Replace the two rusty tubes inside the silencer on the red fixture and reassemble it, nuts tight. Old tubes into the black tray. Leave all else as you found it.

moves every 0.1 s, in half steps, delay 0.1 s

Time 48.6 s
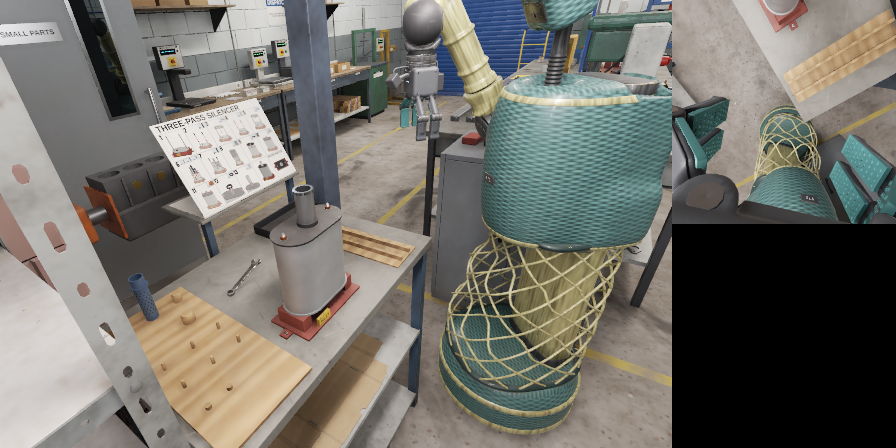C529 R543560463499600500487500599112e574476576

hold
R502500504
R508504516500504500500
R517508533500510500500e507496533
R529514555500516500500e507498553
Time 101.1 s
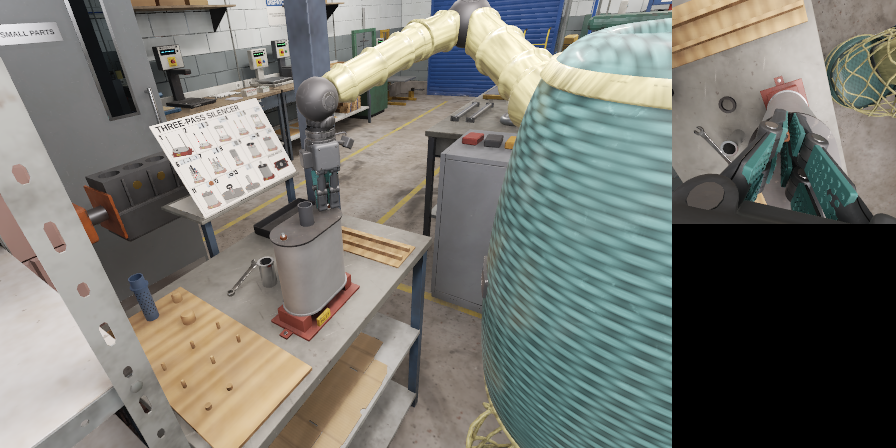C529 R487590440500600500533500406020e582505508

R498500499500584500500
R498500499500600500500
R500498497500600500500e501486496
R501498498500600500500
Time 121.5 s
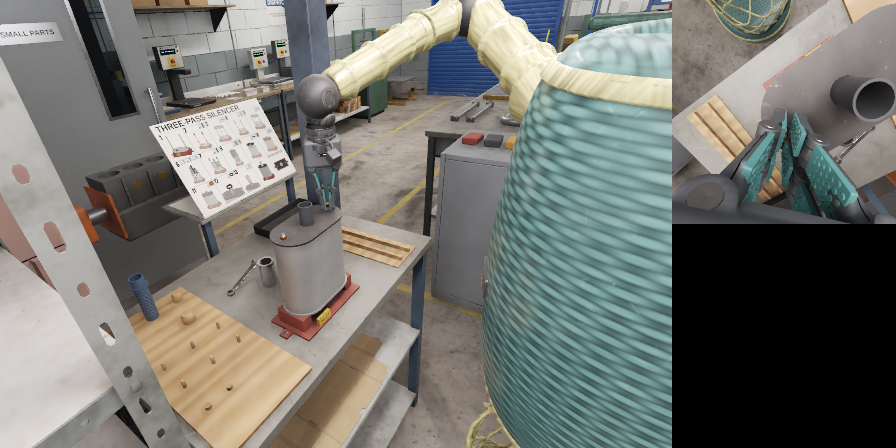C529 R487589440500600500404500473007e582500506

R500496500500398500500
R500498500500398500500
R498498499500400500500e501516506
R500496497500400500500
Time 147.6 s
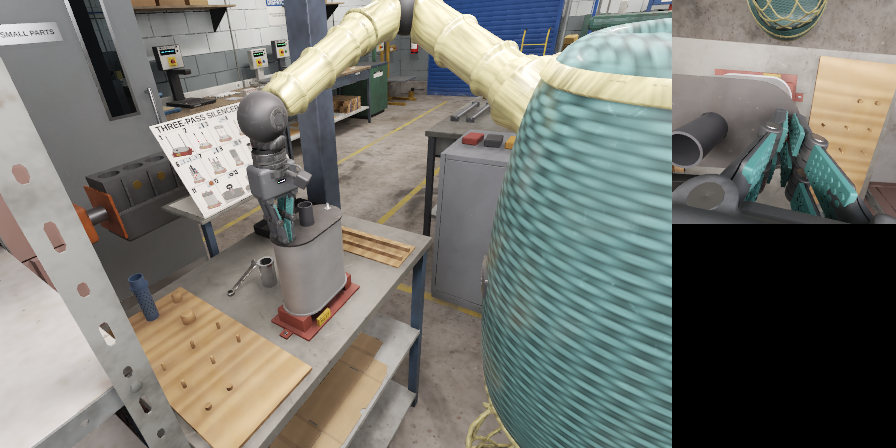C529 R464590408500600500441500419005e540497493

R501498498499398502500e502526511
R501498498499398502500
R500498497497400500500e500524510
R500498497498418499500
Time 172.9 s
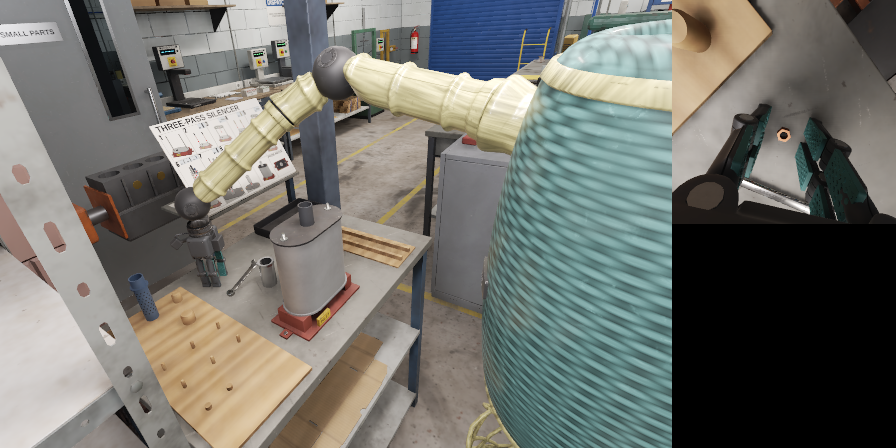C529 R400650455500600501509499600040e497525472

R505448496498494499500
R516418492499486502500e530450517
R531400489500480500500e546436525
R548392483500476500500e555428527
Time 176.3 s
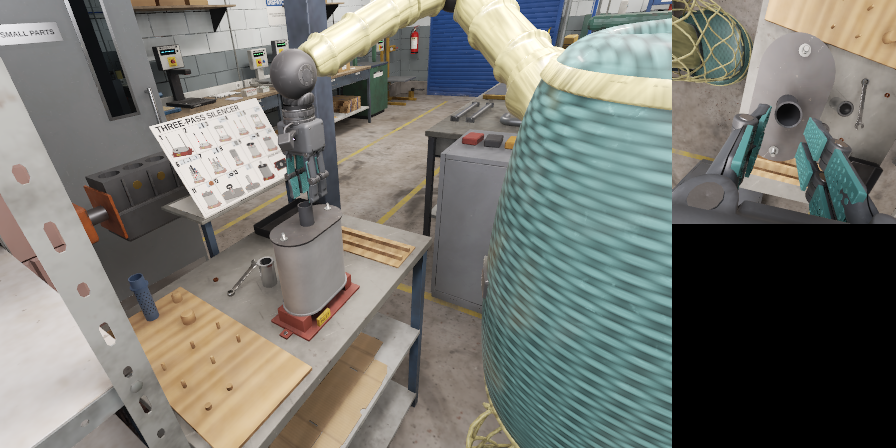C529 R478576427500600500418500558040e569485497

R500536500502500501540
R498546499500500500540
R498550499500500500540
R501552498500500500533e482520507
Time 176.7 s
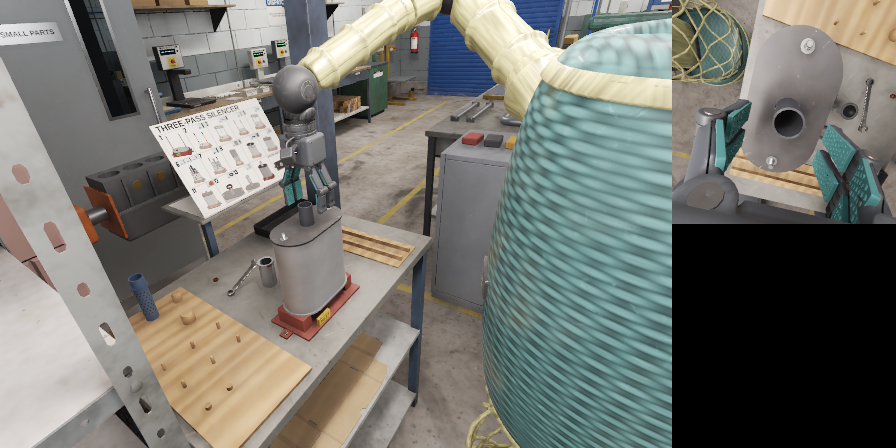C529 R478586428500600500418500558094e566486497

R501550498e482524507
R500546500e484518505
R500540497
R500524497
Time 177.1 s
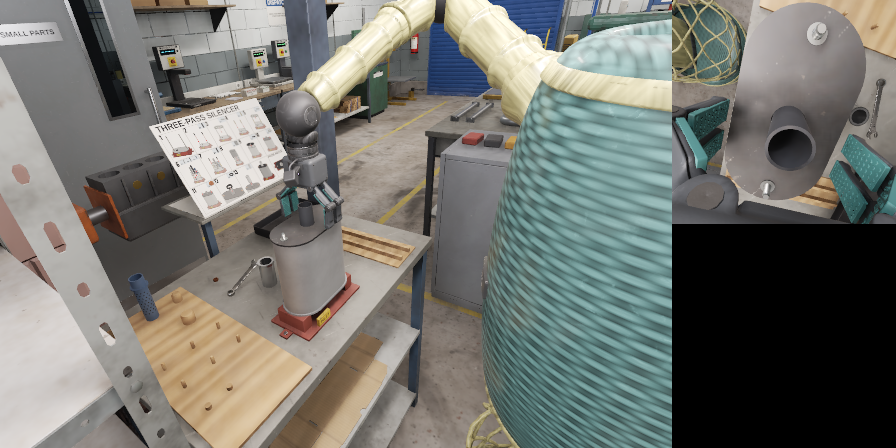C529 R478596427500600500418500558111e561490498

hold
hold
hold
R501500498500500500487
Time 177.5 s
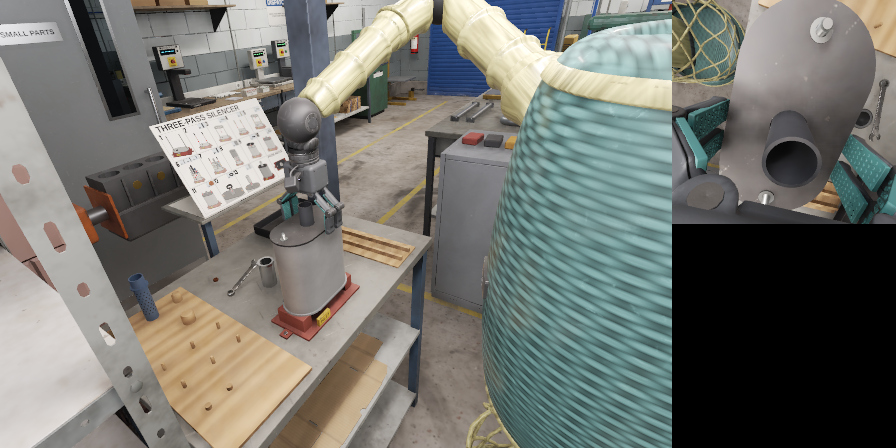C529 R478597427500600500418500558111e561491498

hold
hold
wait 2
R498498499
R498496499500500500490
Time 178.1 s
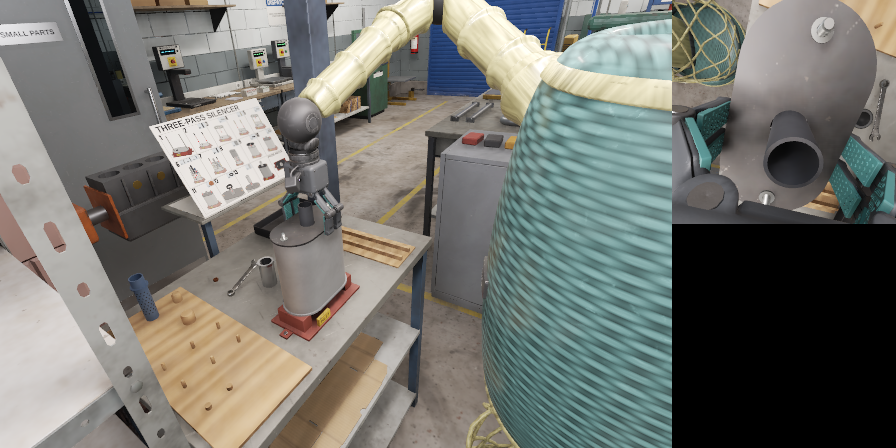C529 R478597427500600500418500557105e561491498

R500490500
R501482498
R500470497
R500460497
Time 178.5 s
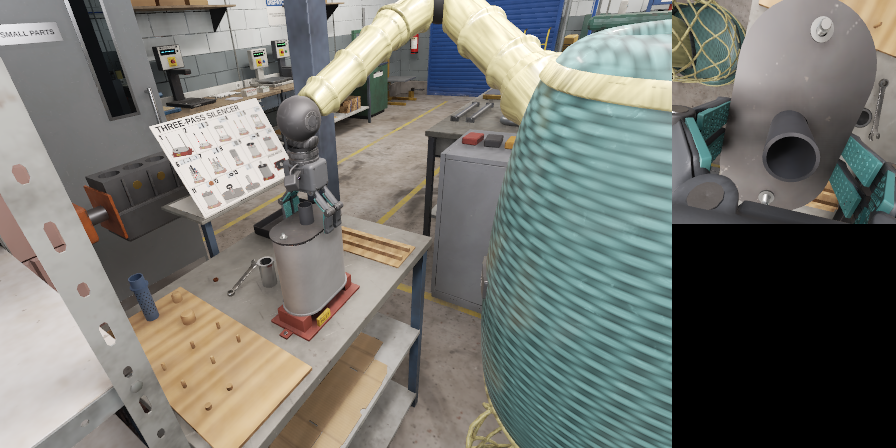C529 R478596427500600500418500558105e562490498

R501444498e523488500
R500434500e527488501
R500426503500504500500e531484499
R502428511500506500500
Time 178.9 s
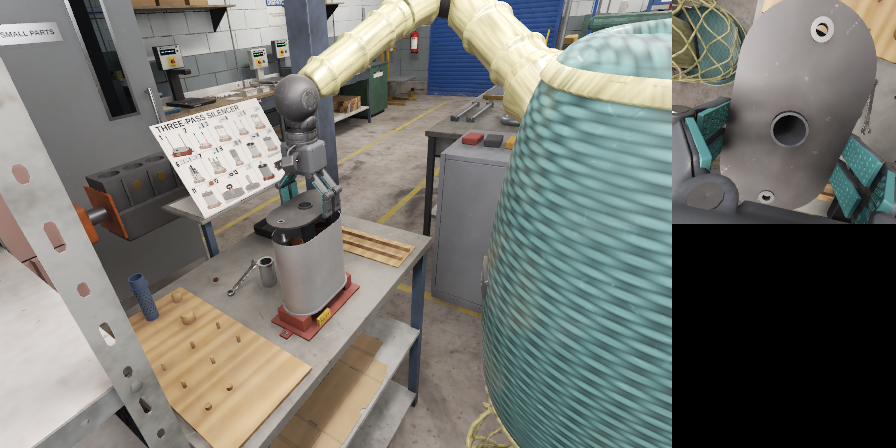C529 R478583428500600500418500558105e568486497

R506450535500512500500
R511480561500520500500
R514504574500524500500
R513514575500526500500e549538525
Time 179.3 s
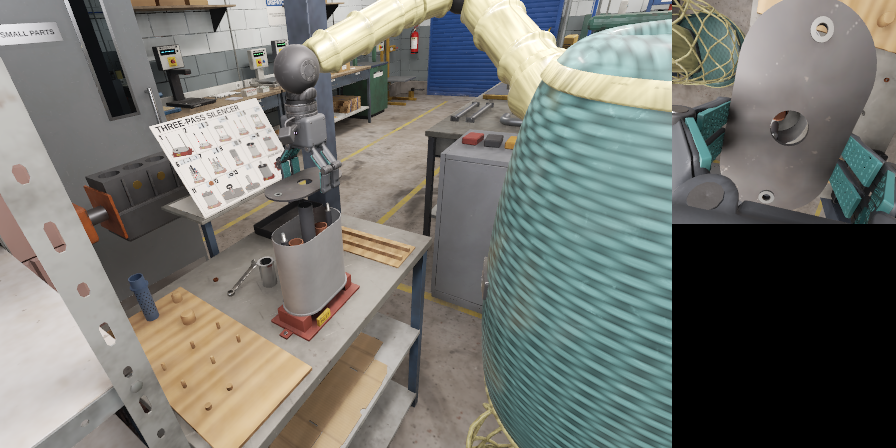C529 R479575435500600500424500565105e576487499

R511520568502528501500e543540523
R511522561502528501500e541536519
R513524560500528500500e536534515
R513526560500528500500e532536514
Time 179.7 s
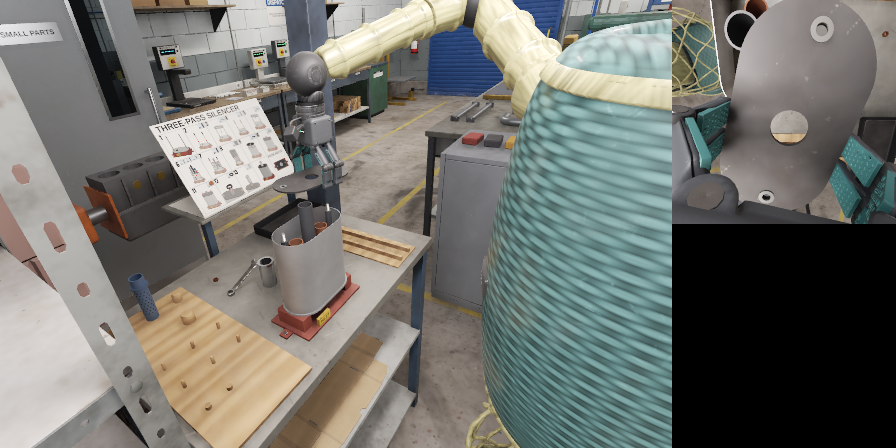C529 R482580452500600500441500581105e588497505

R509528557502528501500
R509530554502528501500
R510528553500528500500
R510530550501530498500
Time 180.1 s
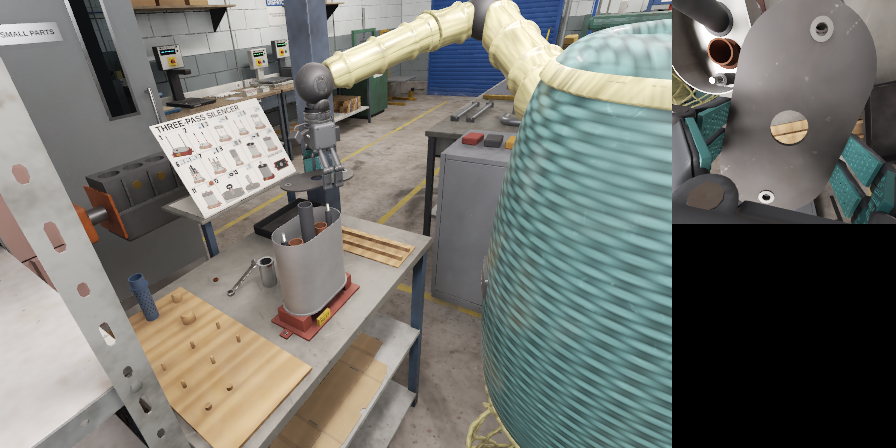C529 R485588465500600500460500592105e595504508

R510532550503530500500
R508532549502528501500e523536510
R508534549502528501500
R509536547500530500500
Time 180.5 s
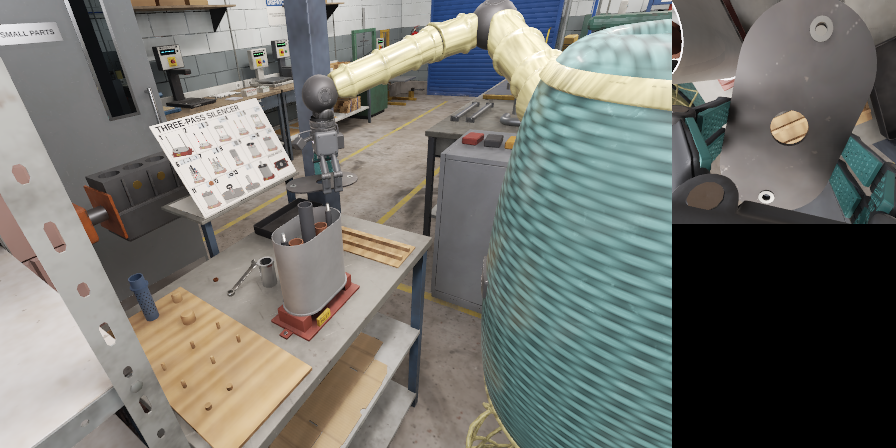C529 R487595476500600500480500598105e598509509

R509538544500530500500
R509538542502528501500
R507540540502528501500
R507544540502528501500
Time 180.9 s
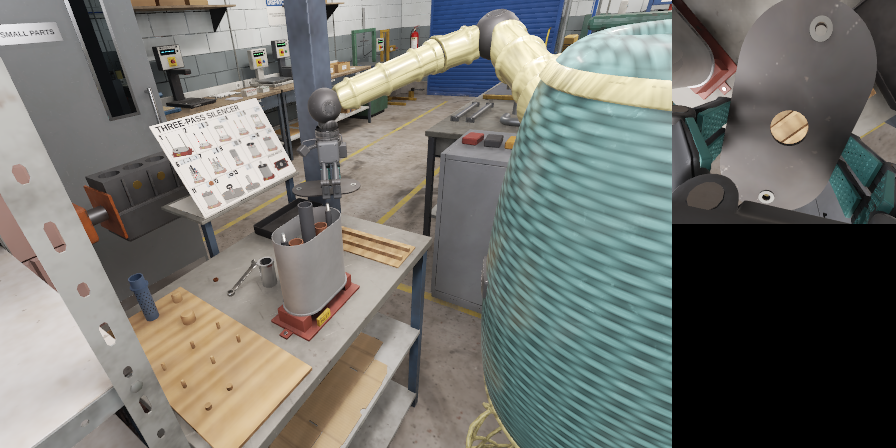C529 R489605487500600500505500600105e602516511

R508546536502528501500e506526505
R506550535502528501500e508528506
R506552532500528500500
R505556529500528500500
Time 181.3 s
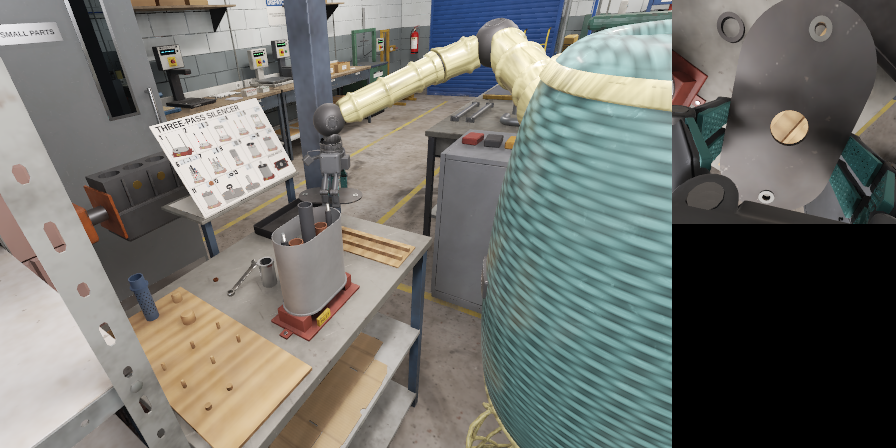C529 R490616495500600500524500597105e603520511

R505556524500526503500
R506558519502524501500
R505556514502522501500e485514504
R503554510502518501500
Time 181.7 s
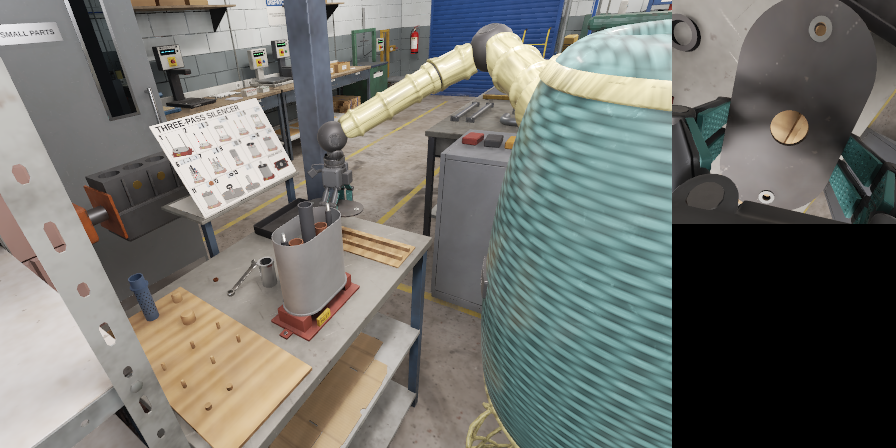C529 R491631502501600500546500589105e599523512

R501548506502514501500
R500540503500512503500
R500532500500510503500
R501526498500506500500
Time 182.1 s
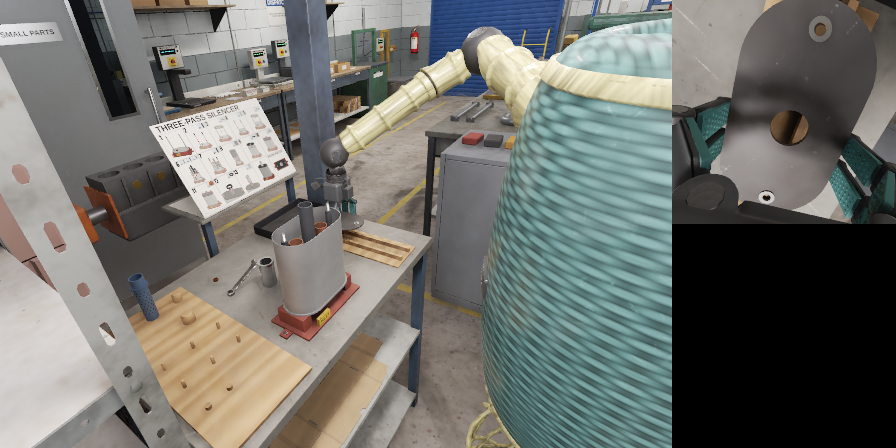C529 R492643503500600500555500583105e594524513

R500516497
R500510497502502501500
R500502497
hold
